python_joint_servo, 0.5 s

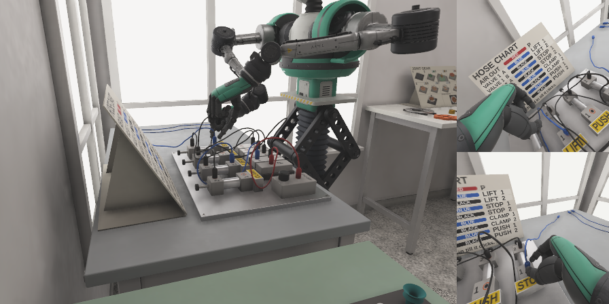R joints 91 0 -126 107 -153 86 -1, 418 97 81, 44 46 -77, 78 -63 8, 3, tips 15 37 124, 15 65 128, 7 45 63, -10 43 56, -22 42 51. L joints 41 88 -49 115 77 -40 23, 467 329 175, 5 -15 -99, -98 18 -7, 15, tips 15 -26 124, 15 -68 125, 6 -44 74, -10 -40 66, -21 -39 59. Torso joints 350. Base. Camera 693 1118 365, -28 -91 -31, -96 29 0
right.servo_j([1.589, 0.005, -2.192, 1.864, -2.664, 1.505, -0.014])
right.gripper.move(0.003)
right.move_thumb(0.015, 0.037, 0.124)
right.move_index(0.015, 0.065, 0.128)
right.move_middle(0.007, 0.045, 0.063)
right.move_ring(-0.010, 0.043, 0.056)
right.move_little(-0.022, 0.042, 0.051)
left.servo_j([0.717, 1.533, -0.860, 2.008, 1.339, -0.699, 0.398])
left.gripper.move(0.015)
left.move_thumb(0.015, -0.026, 0.124)
left.move_index(0.015, -0.068, 0.125)
left.move_middle(0.006, -0.044, 0.074)
left.move_ring(-0.010, -0.040, 0.066)
left.move_little(-0.021, -0.039, 0.059)
torso.move(0.350)
base.move(0.000, 0.000, 0.000)

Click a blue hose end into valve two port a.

right.servo_j([1.753, 0.239, -2.066, 2.075, -2.499, 1.495, -0.075])
right.gripper.move(0.015)
right.move_thumb(0.015, 0.026, 0.125)
right.move_index(0.015, 0.068, 0.126)
right.move_middle(0.006, 0.043, 0.072)
right.move_ring(-0.010, 0.038, 0.062)
right.move_little(-0.021, 0.040, 0.056)
left.servo_j([0.717, 1.531, -0.860, 2.007, 1.338, -0.700, 0.398])
left.gripper.move(0.014)
left.move_index(0.015, -0.067, 0.125)
